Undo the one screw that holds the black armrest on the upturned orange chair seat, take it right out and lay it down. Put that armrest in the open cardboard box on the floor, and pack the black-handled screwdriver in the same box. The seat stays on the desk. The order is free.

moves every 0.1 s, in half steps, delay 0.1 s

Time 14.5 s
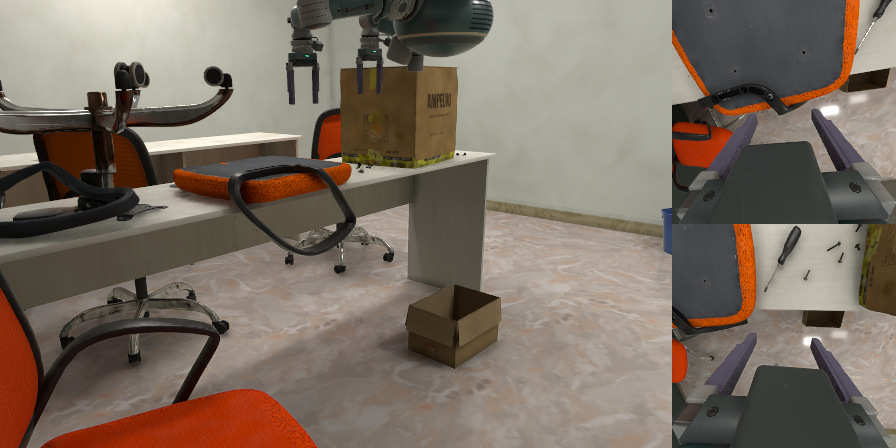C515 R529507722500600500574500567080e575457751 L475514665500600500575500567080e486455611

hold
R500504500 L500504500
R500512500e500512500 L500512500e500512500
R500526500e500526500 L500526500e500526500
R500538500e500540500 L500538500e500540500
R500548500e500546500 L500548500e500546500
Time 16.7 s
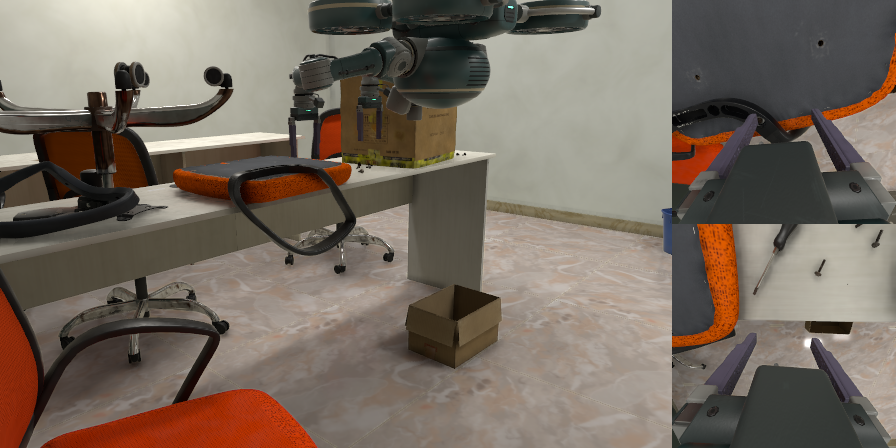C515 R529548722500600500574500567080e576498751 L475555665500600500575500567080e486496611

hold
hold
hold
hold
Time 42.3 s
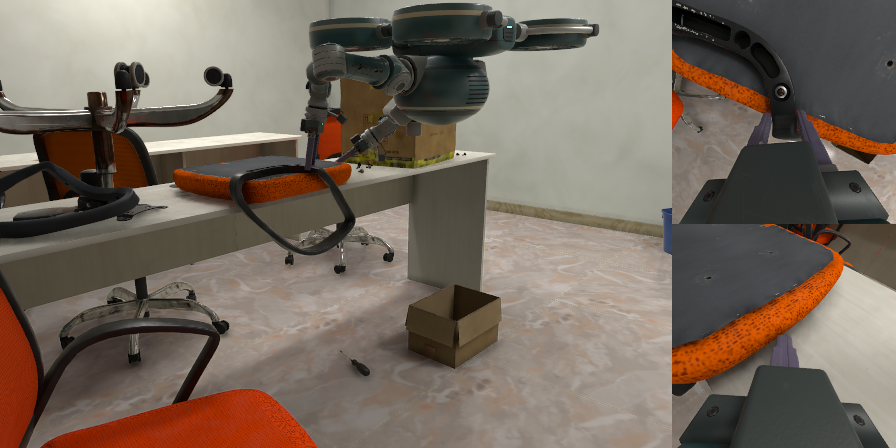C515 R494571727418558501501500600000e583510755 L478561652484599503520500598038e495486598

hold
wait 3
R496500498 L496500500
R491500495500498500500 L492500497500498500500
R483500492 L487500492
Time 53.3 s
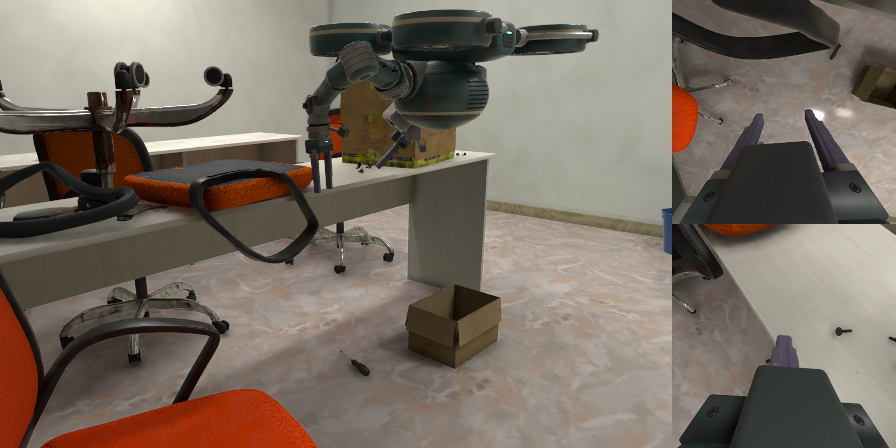C515 R541575728436576490483500599000e620503764 L492578624505600496550501587060e510488586

R596578471504500468500e534552488 L550592538504522502500
R575592465503506472530 L547590548504522502500
R553602462503510478500 L542590553503520504500
R541606459502512484500 L540590555502520504500
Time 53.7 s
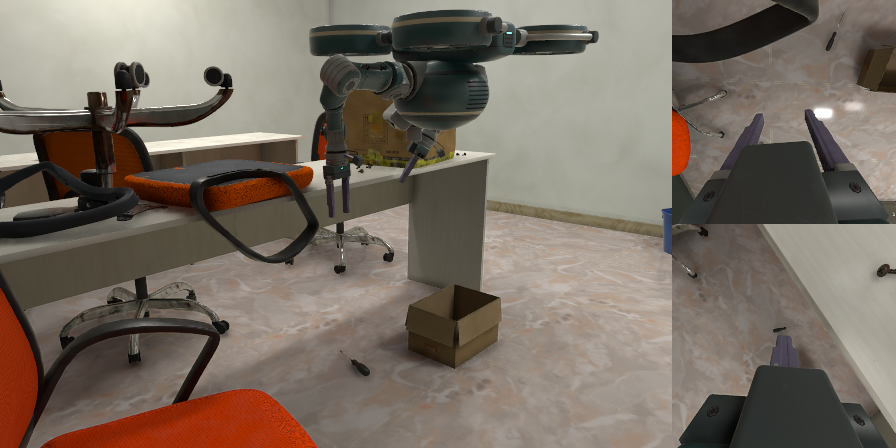C515 R559591722452587492485500599000e623516762 L503597632503600497562500578060e495500597

R534600456501514490500 L541590557502520504500
R528590455501514494500 L541588559504518502482
R523572462500512498500 L543588564506518503500
R515550474500508500500 L542584566505518505500
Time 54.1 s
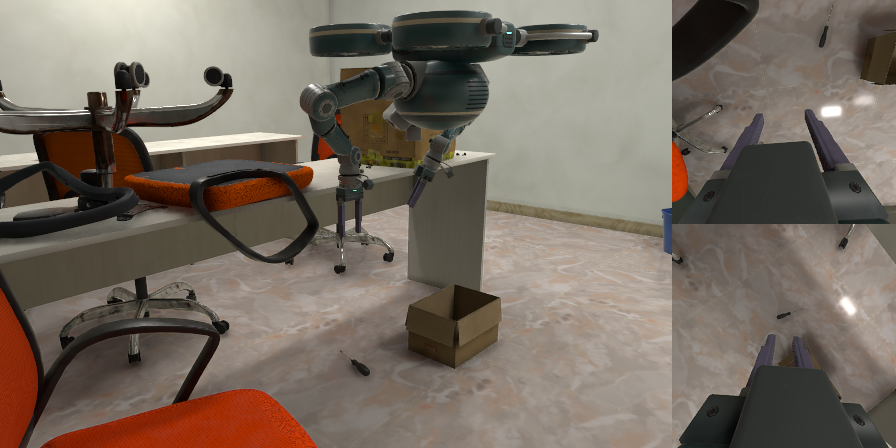C515 R565610714457590497494500600030e620531754 L511615644500600499572501569060e486518616

R510526487500504500500e493518487 L544582572507518505500
L543580576509516505500
L541578577509514505500e537574579
L541578575509514505500e547570576
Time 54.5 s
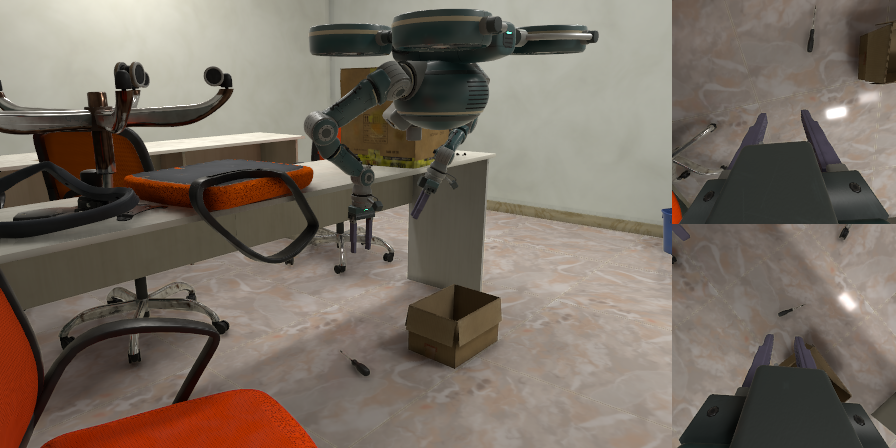C515 R567615711457590499497500600030e619534753 L519632658497600504580500560042e491535633

L538572571509516505500
L535566563507514505500
L526552551505510505500
L520536537505508505500
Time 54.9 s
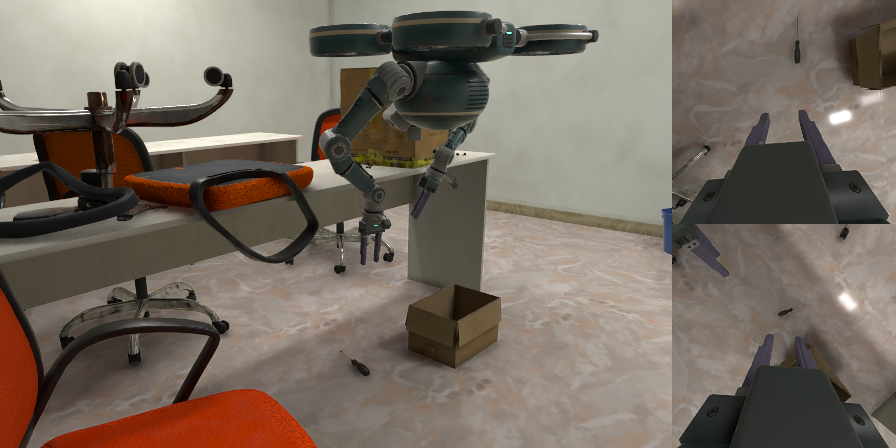C515 R567615711457590498496500600030e619534753 L527646671494599509585500552042e502545645

L510518519
hold
hold
hold
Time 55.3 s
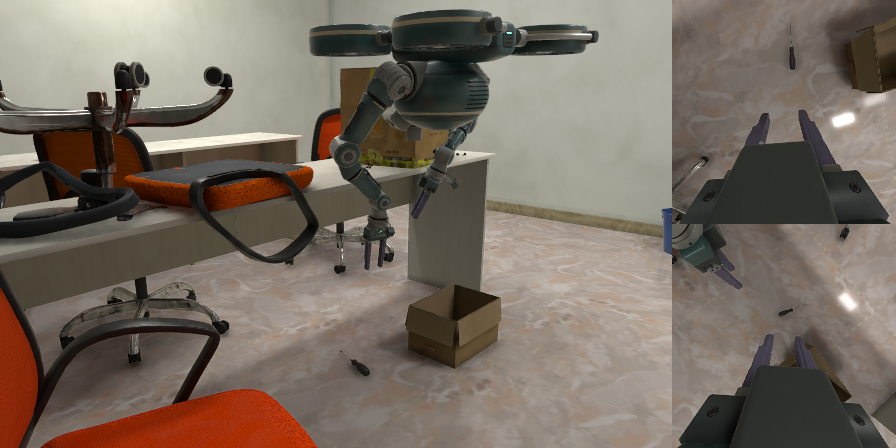C515 R567615711457590498496500600030e619534753 L529650675493599511587501550042e505547646

hold
hold
L500504500
L502506502
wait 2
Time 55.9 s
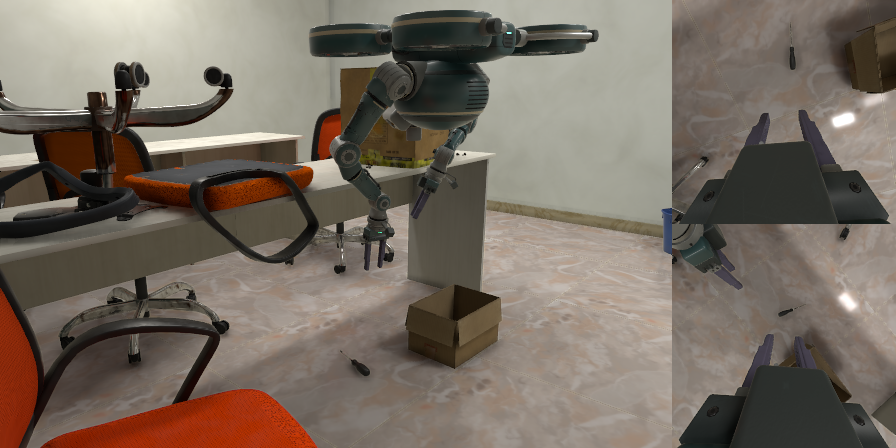C515 R567615711457590498496500600030e619534753 L529650675492599511587501550042e506548647

hold
hold
E500488
E501463
E503428
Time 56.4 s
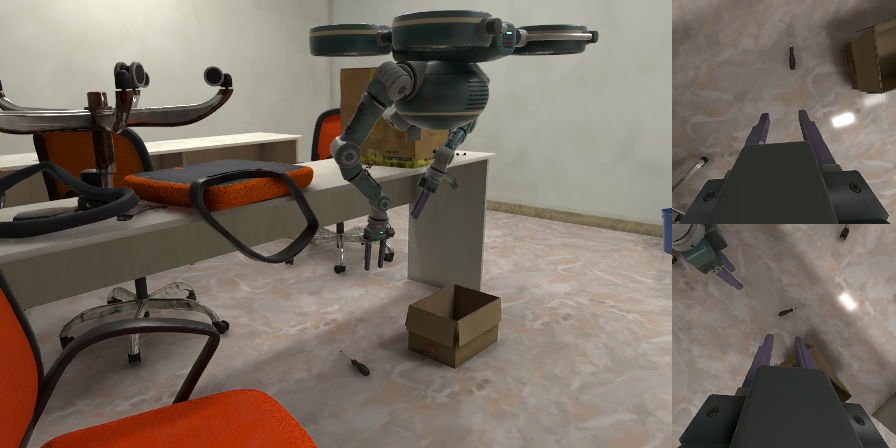C515 R567615711457590498496500600030e619534753 L529650675492599512587501550042e506548647

E505395
E507369
E507356
E507357
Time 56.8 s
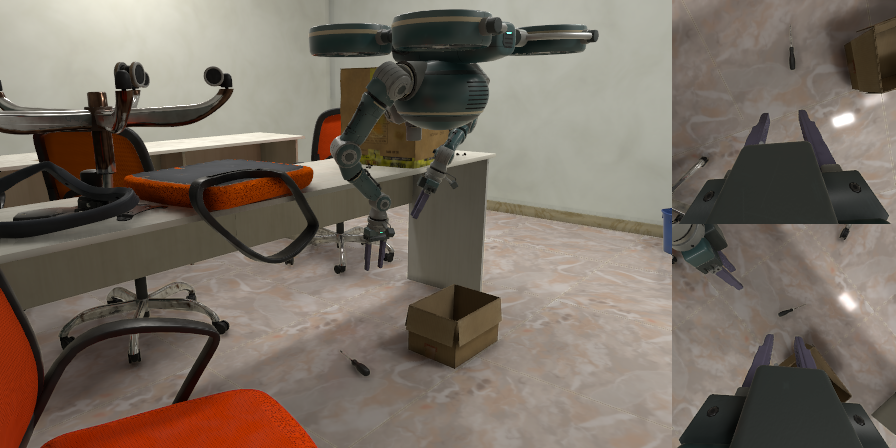C515 R567615711457590498496500600030e619534753 L529650675492599512587501550042e506548647

E506371
E505397
E504434
hold
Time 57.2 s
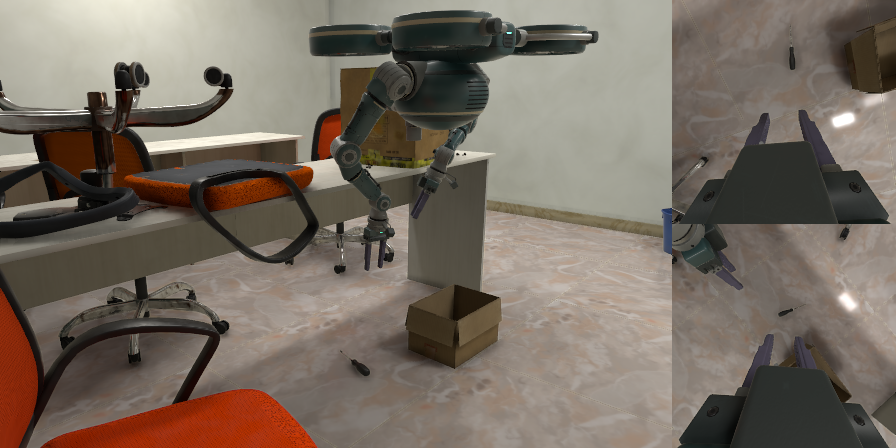C515 R567615711457590498496500600030e619534753 L529650675492599512587501550042e506548647

hold
hold
hold
hold
hold
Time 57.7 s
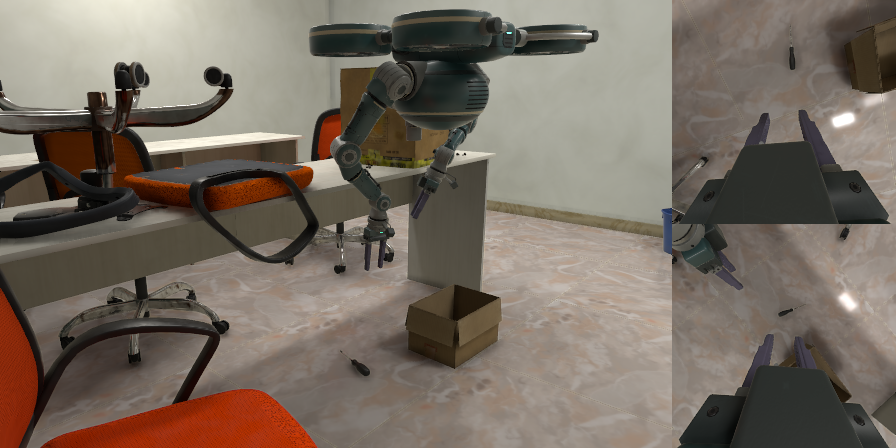C515 R567615711457590498496500600030e619534753 L529650675492599512587501550042e506548647

hold
R500504500 L500504500
R500510500e500512500 L500510500e499508504
R500518500e500520500 L500520500e497518504
R500528500e500530500 L500528500e496528501
R500536500e500538500 L502536500e498536500
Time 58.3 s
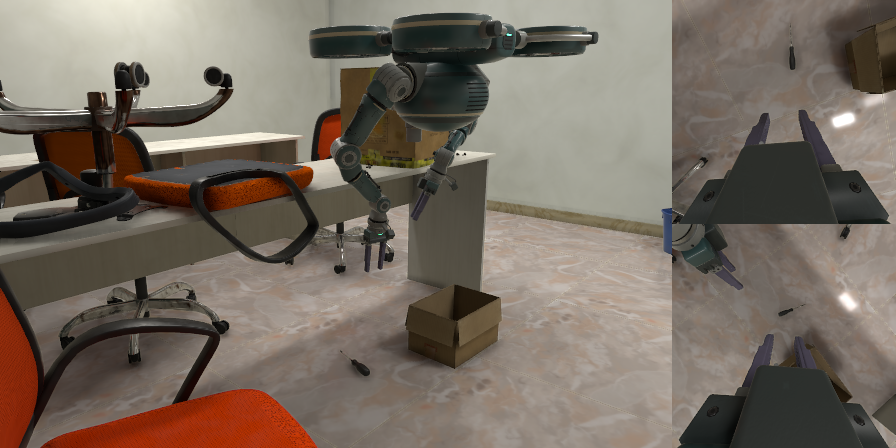C515 R567617711457590498496500600030e619537753 L529653675492599512587501550042e506551647

R500544498e500546500 L502544500e500544500
R500552500e498550498 L500552500e504550501
R500560500e499552496 L500560498e508552501
R500556500e499552496 L500556500e508550501
